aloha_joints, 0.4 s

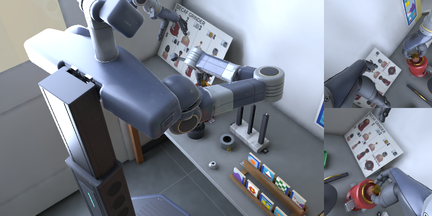R joints 23 85 -102 103 47 -66 76, 478 1 960, -1 1 -100, 96 30 -1, 30, tips 15 24 125, 24 69 126, 6 69 125, -10 40 66, -22 39 60. L joints 49 69 -55 100 68 -89 3, 516 188 1094, 0 0 -100, -83 56 0, 96, tips 15 12 123, 21 -106 124, 4 -106 125, -13 -107 122, -28 -104 102. Torso joints 622. Base. Camera -432 -672 1981, 48 50 -72, 65 -75 -8
[0.849, 1.196, -0.967, 1.742, 1.188, -1.545, 0.057, 1.00, 0.015, 0.012, 0.123, 0.021, -0.106, 0.124, 0.004, -0.106, 0.125, -0.013, -0.107, 0.122, -0.028, -0.104, 0.102, 0.394, 1.488, -1.782, 1.797, 0.815, -1.150, 1.320, 0.32, 0.015, 0.024, 0.125, 0.024, 0.069, 0.126, 0.006, 0.069, 0.125, -0.010, 0.040, 0.066, -0.022, 0.039, 0.060, 0.622, 0.000, 0.000, 0.000]

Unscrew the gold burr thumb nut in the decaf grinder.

[0.849, 1.196, -0.968, 1.743, 1.187, -1.545, 0.058, 1.00, 0.015, 0.012, 0.123, 0.021, -0.106, 0.124, 0.004, -0.106, 0.125, -0.013, -0.107, 0.122, -0.028, -0.104, 0.102, 0.096, 1.410, -1.682, 1.600, 0.824, -1.743, 1.998, 0.18, 0.015, 0.030, 0.125, 0.024, 0.062, 0.126, 0.006, 0.063, 0.125, -0.010, 0.040, 0.066, -0.021, 0.039, 0.060, 0.622, 0.000, 0.000, 0.000]
